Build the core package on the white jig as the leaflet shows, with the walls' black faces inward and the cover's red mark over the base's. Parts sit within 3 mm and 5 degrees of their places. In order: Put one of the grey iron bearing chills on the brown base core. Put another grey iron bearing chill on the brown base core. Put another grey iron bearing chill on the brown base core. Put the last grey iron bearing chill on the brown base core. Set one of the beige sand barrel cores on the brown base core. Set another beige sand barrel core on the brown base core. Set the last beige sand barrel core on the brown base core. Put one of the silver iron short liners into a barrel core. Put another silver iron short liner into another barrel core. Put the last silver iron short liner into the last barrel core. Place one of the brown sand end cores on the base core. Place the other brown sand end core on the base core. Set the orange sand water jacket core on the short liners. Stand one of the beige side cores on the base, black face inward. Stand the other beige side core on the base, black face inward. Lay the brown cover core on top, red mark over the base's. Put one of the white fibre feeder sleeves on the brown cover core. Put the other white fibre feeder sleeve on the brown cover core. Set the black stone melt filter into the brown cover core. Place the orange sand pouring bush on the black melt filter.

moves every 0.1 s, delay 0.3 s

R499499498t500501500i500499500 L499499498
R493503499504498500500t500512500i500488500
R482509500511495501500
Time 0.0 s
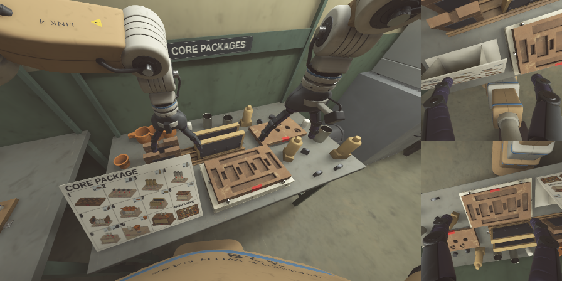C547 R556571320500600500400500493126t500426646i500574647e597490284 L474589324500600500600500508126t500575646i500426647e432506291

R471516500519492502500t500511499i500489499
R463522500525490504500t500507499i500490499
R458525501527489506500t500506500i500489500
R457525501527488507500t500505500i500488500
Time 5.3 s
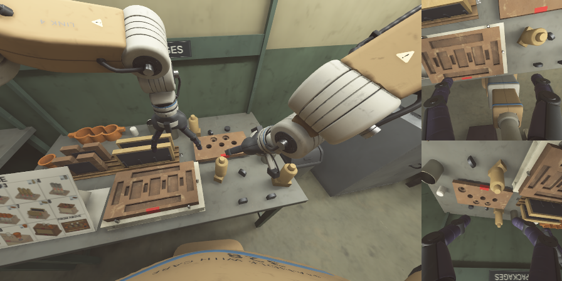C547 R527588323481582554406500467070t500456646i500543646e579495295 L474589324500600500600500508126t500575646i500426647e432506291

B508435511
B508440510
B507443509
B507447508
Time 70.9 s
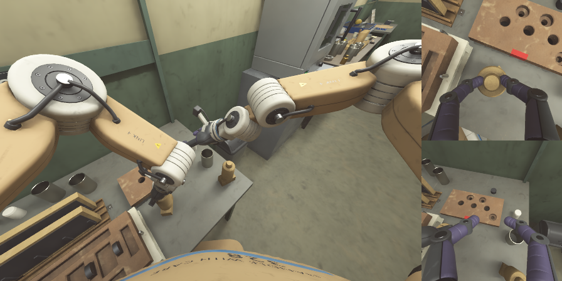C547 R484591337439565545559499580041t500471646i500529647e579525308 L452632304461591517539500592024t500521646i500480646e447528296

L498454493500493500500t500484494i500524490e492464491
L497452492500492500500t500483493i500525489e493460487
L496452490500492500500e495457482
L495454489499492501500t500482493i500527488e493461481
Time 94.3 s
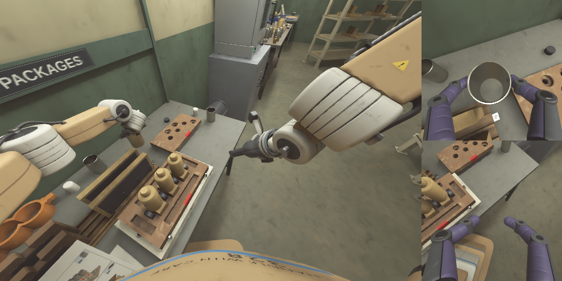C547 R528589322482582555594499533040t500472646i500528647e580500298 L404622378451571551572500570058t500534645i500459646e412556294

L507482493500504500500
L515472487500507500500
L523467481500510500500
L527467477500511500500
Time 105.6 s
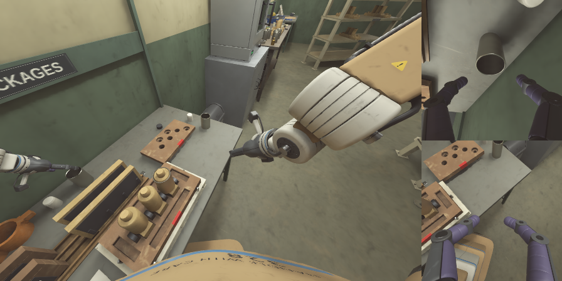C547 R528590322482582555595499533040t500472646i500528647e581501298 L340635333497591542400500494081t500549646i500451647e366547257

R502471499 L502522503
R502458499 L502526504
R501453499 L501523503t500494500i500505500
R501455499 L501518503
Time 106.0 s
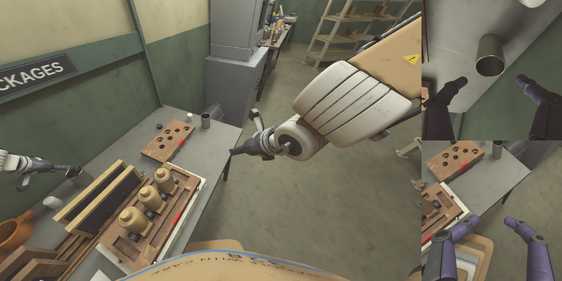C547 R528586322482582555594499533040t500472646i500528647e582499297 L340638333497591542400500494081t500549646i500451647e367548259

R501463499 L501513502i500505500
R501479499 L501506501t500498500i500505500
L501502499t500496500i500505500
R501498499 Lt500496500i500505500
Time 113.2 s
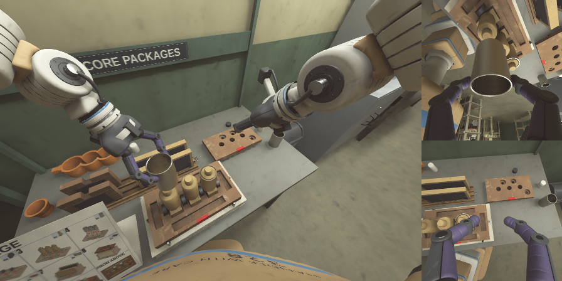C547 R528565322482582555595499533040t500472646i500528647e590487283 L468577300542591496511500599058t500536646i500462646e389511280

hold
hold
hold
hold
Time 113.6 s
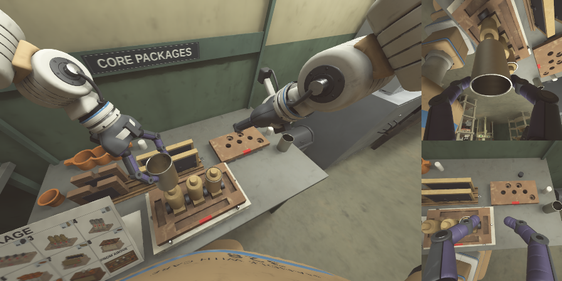C547 R528565322482582555594499533040t500472646i500528647e590487285 L468577300542591496511500599058t500536646i500462646e389511279

L500504499
L500512498
L500521498
L500526498
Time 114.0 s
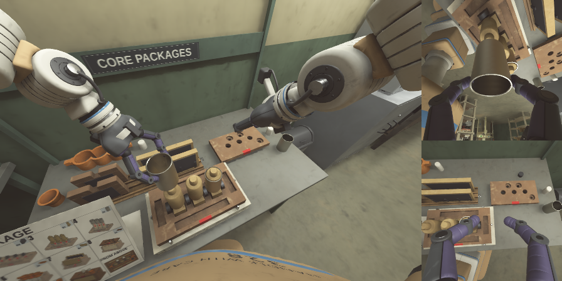C547 R528565322482582555595499533040t500472646i500528647e590487285 L468577301542591496511500599058t500536646i500462646e389511279

L500527498
L500526498
L500520499
L500516499
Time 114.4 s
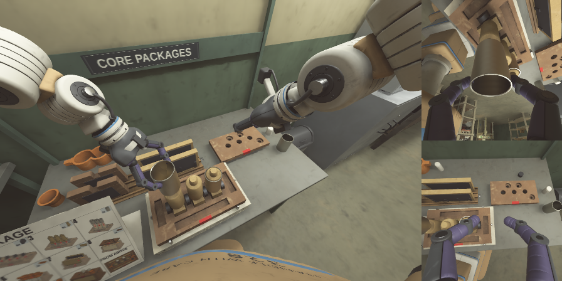C547 R528565322482582555594499533040t500472646i500528647e590487285 L468587300542591496511500599058t500536646i500462646e389516281

L500514499
L500516498
L501521499
L501525499e504515505
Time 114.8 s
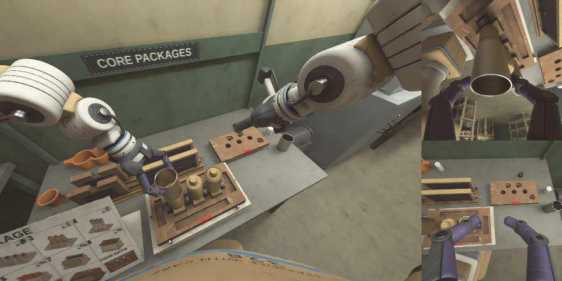C547 R528565322482582555594499533040t500472646i500528647e590487285 L468596300542591496511500599058t500536646i500461646e389522283

L500528499e502516504
L500529499e502518504
Re501501502 L500527499e503518504
L500522499
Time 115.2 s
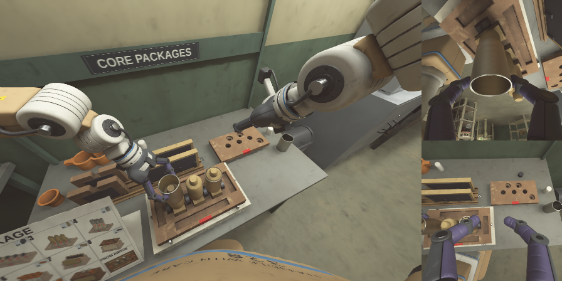C547 R528565322482582555595499533040t500472646i500528647e590487285 L468607300542591495511500599058t500536646i500461646e389528285

L500515499
L500507499
L500502499
hold
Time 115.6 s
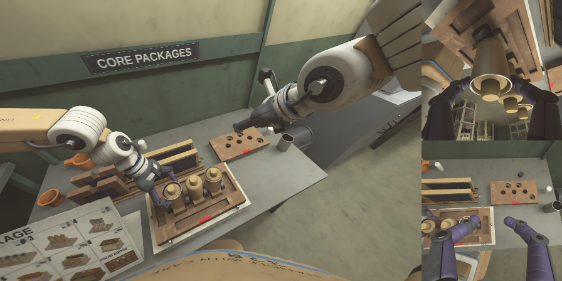C547 R528565322482582555594499533040t500472646i500528647e590487285 L468618300542591495511500599058t500536646i500462646e390535287

hold
R507508506499504500500t500494500i500505500 L501501499t500476493i500537489
R513519513499508500500t500483500i500517500 Lt500492499i500513499
R520528520498512500500t500480500i500520500 Lt500501500i500499500
R524535524498514499500 Lt500503500i500497500
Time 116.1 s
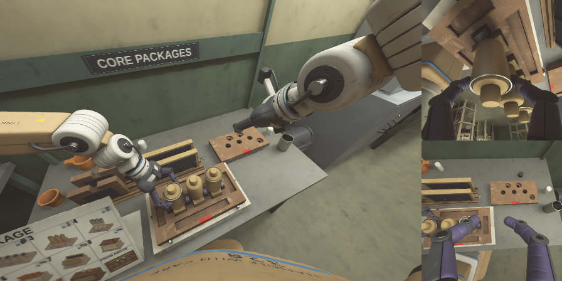C547 R528565322482582555594499533040t500472646i500528647e590487285 L468620300542591496511500599058t500536646i500461646e390537287

R527538527498516499500 Lt500505500i500496500
R528540528498517500500 Lt500509500i500493500
R529540528497517500500e501529517
R529541528497517500500e501529516 L500496498t500504500i500498500
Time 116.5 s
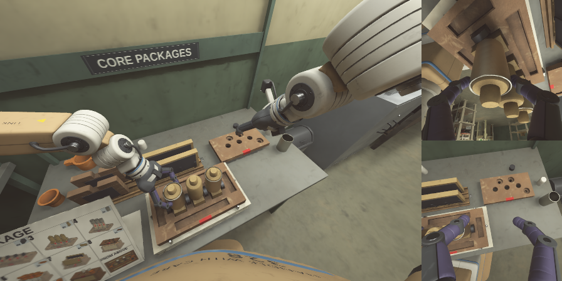C547 R536576330491584554598499518076t500453647i500546647e590495292 L468620301542591496511500599063t500538646i500459647e390537287

R528540529498517500500 L500484498
R528540529498517501500 L500470498
R528540529498517501500 L500457498i500501500
R529541529498517501500 L501449498t500499500
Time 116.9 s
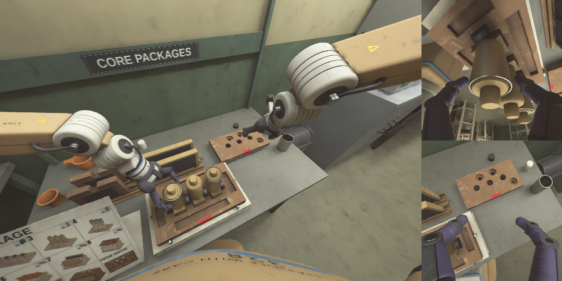C547 R548593342504586550600499493081t500451646i500548647e590506299 L468620300542591496511500599077t500546646i500453647e390537287

R528540529498517501500 L501444499t500494500i500508500
R528539529499517502500 L501442499t500498500i500503500e500464490
R527539529499516502500e490539508 L501439498t500493500i500510500e501463488
R525536527499515502500e487540506 L501440498t500501500i500499500e502467488
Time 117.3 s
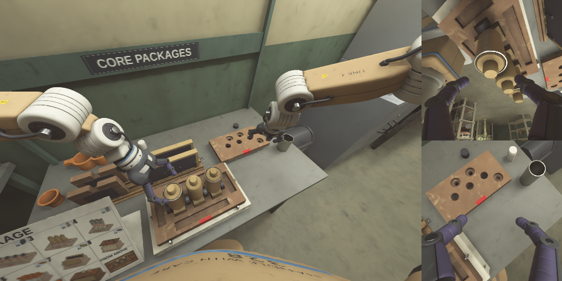C547 R560612355515589544595499469081t500451646i500548647e590520304 L468604300542591497510499599076t500546646i500454647e389527284

R521530522500512502500e487538504 L501440499e504469488
R517523517500508501500e488532502 L500439499e506469487
R509512509 L500440498
R503503503 L501444498
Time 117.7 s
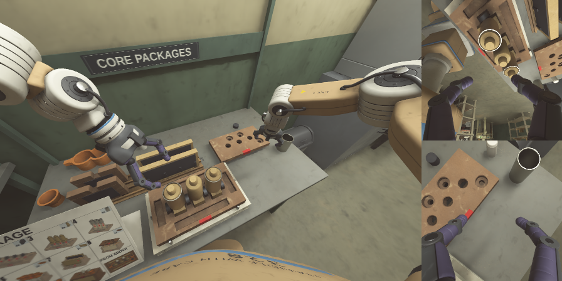C547 R570626365522590537586499450081t500451646i500548647e586535308 L468583300542591497510499599064t500541646i500461647e388512279

L501453498
L501464498500501500500
L501479499
hold
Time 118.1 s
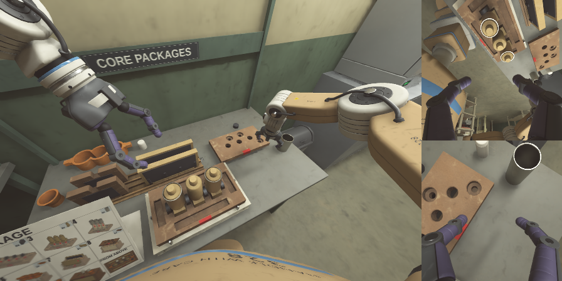C547 R576635372525591534581499442081t500451646i500548647e583543308 L468556300542591496510499599069t500543646i500458647e391500273

L500498499
hold
hold
hold
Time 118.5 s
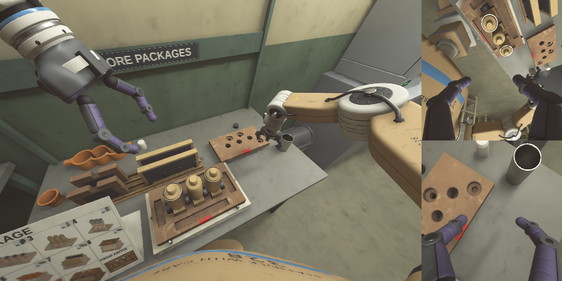C547 R576635372525591534581500442081t500451646i500548647e583543308 L468546300542591496511499599069t500543646i500457647e393495271

R499498498 L500500498
L499500498
hold
L499499498
hold
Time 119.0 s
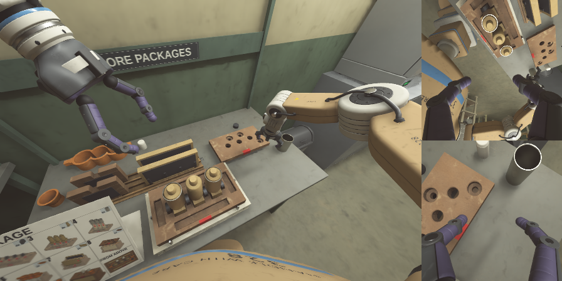C547 R576635372525591534581500442081t500451646i500548647e583543308 L468546300542591496511499599069t500543646i500457647e393495271

hold
B501497501
B504487501
B509473501
R504500500 L506499500 B513460501
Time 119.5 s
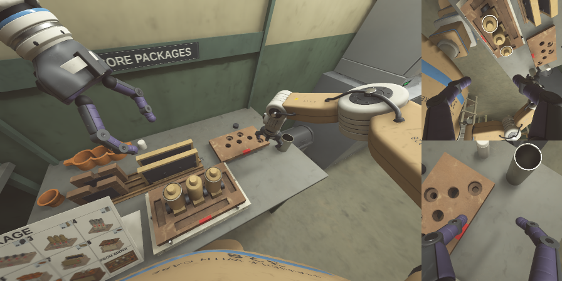C547 R576635372525591534581500442081t500451646i500548647e583543308 L468546299542591496511499599069t500543646i500457647e393495271

B517450501
B519444501
B519445501
B517450501
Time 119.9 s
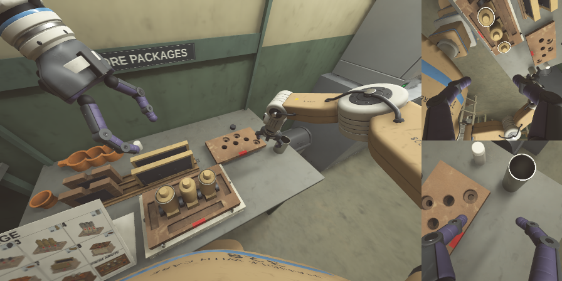C547 R577635372525591534581500442081t500451646i500548647e585543309 L469546300542590496511499599069t500543646i500457647e395495272

B513461501
B508474501
B503488500
hold
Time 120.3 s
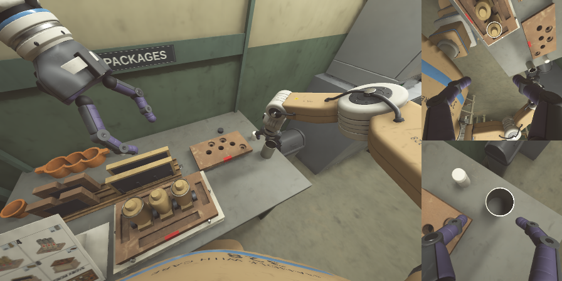C547 R576635372525591534581500442081t500451646i500548647e584543309 L468546299542591496511499599069t500543646i500457647e394495271

hold
hold
hold
hold
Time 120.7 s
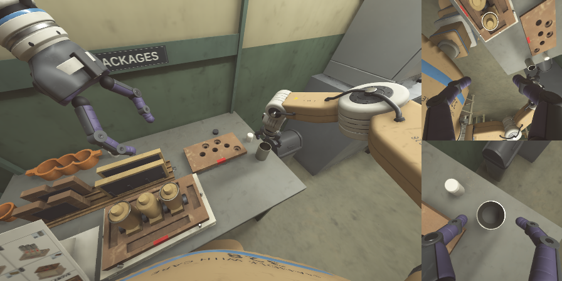C547 R575635371525591534581500442081t500451646i500548647e582543308 L467546299542591496511499599069t500543646i500457647e391496270

hold
hold
R500510500
R501522501
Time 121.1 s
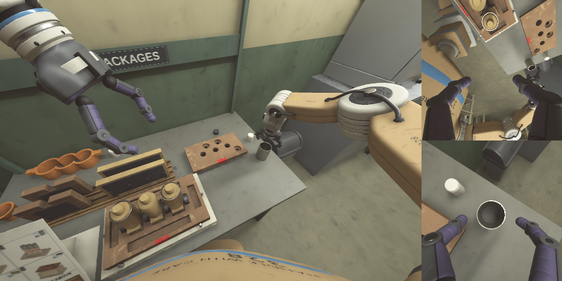C547 R576635372525591534581500442081t500451646i500548647e583543308 L468546299542591496511499599069t500543646i500457647e393495271

R502527502
R502524503t500506500i500495500
R502518502
R502512501
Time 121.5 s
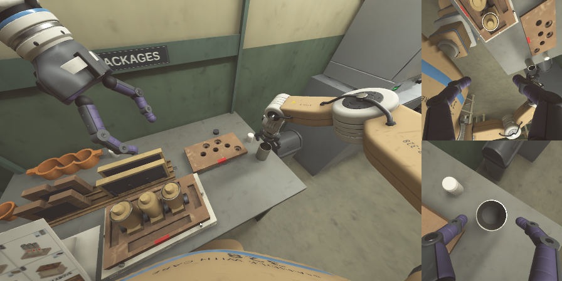C547 R576640373525591534581500442081t500451646i500548647e581547308 L468546299542591496511499599069t500543646i500457647e393495271

R501506500i500495500
R500502498i500495500
R500499498t500501500i500495500
Rt500504500i500495500
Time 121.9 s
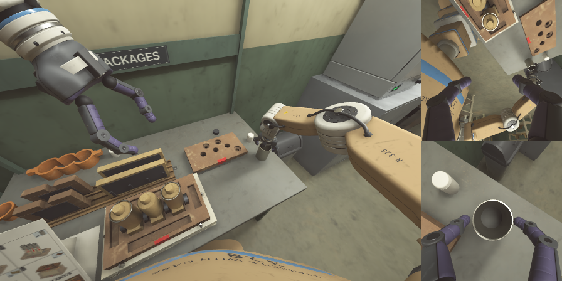C547 R577648374525591534581500442072t500456646i500545647e576554307 L468546299542591496511499599069t500543646i500457647e393495271

Rt500504500i500500499
Rt500504500i500501500
Rt500505500i500501500
Rt500505499
